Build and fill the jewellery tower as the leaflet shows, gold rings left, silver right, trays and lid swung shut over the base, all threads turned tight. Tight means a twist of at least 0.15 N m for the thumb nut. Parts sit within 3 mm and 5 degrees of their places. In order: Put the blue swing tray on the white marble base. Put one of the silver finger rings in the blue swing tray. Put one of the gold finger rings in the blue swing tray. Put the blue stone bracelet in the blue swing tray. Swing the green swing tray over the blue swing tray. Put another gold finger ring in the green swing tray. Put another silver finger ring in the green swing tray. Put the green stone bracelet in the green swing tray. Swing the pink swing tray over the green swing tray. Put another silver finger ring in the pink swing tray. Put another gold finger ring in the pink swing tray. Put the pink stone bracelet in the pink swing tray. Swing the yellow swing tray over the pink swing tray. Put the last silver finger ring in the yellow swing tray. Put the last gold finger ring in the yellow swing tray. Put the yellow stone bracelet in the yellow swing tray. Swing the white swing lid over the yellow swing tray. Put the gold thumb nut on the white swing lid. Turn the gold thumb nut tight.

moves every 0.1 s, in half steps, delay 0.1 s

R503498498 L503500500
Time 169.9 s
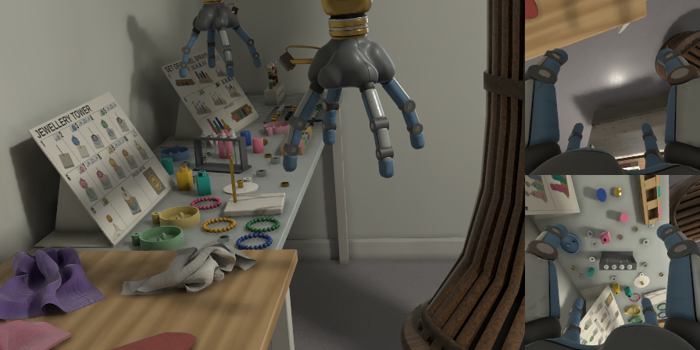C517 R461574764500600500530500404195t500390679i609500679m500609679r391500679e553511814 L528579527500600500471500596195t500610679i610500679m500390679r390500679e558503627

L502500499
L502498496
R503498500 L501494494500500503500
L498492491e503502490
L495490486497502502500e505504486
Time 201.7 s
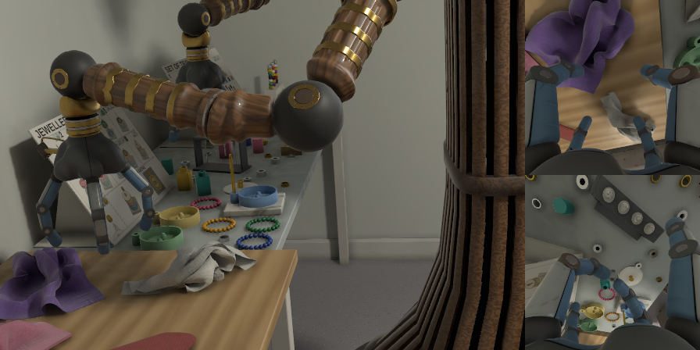C517 R452607712500600501579501439014t500481662i622500675m500516662r379500674e514519794 L415613554500600500473500596137t500578679i578500679m500422679r422500679e511561518

R550534387497484500500e450536440
R554536389497484500500
R559538392498484501500
R563538394498484501500
R565540397500486500500
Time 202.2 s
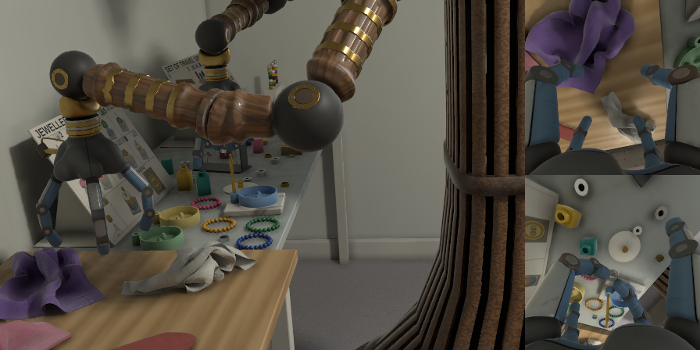C517 R466616681500600500588500452014t500481662i622500675m500515662r379500674e500529778 L415613554500600500473500596137t500578679i578500679m500422679r422500679e512561518

R563540404500486500500
R556540422497488500500
R545538440497490500500
R532528463
R520516480498496501500
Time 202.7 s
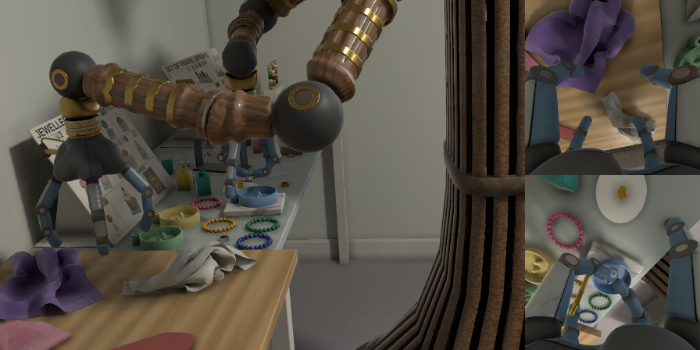C517 R482628656500600500593500463014t500481662i621500675m500516662r379500674e493541758 L415613554500600500473500596137t500578679i578500679m500422679r422500679e511561518

R511506492
hold
hold
hold
hold
R500508500
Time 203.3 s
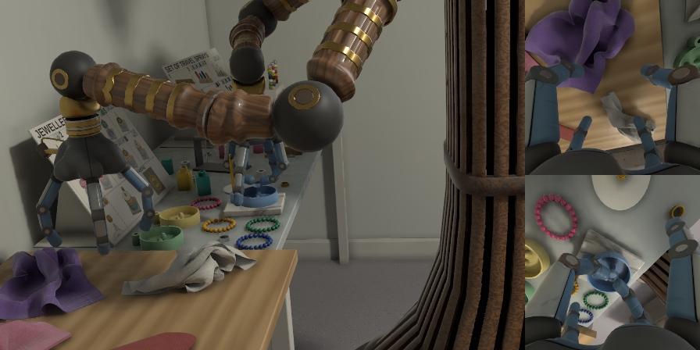C517 R484630654500600500593500464014t500481662i621500675m500516662r379500674e493542757 L415613554500600500473500596137t500578679i578500679m500422679r422500679e511561519

R502516499
R503518500
R501514502
R501508502
R501504502
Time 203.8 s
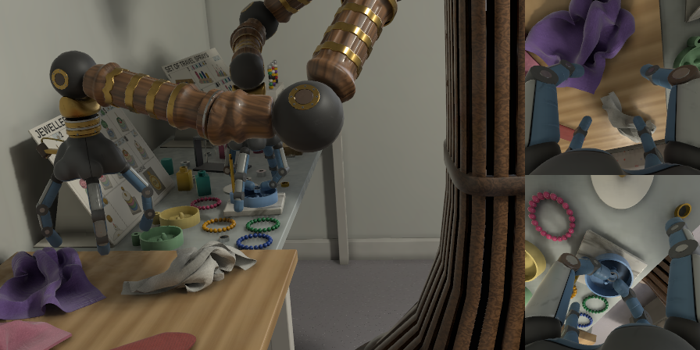C517 R484633654500600500593500464014t500481662i621500675m500516662r379500674e493544756 L415613554500600500473500596137t500578679i578500679m500422679r422500679e511561518

hold
hold
hold
R503500500500498500500t500501499m500498499
R503500500500496500500t500499500m500499500
Rm500501500
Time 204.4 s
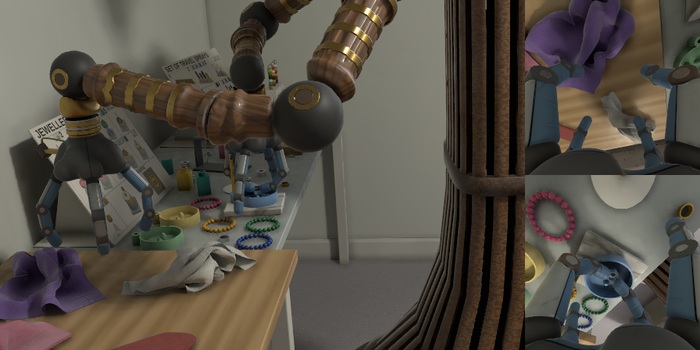C517 R484634654500600500594500465014t500481662i621500675m500515662r379500674e493544756 L415613554500600500473500596137t500578679i578500679m500422679r422500679e511561518

Rt500498500m500502500
R502494503t500495500i507500496m500507500r493500496
R502488503t500490500i515500490m500512500r484500491
R502474503500498500500t500487502i516500490m500516501r482500488
R506462511500496500500i515500489m500513502r485500489
